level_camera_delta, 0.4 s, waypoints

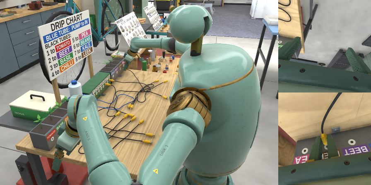R -110 640 1493, -40 91 12, -30 0 -95, 13. L -241 526 540, -40 90 14, -31 1 -95, 110. Base. Camera 692, -1 49 87, 100 2 0

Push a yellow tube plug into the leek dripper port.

R490499502499499499487 L500500500 B500500500
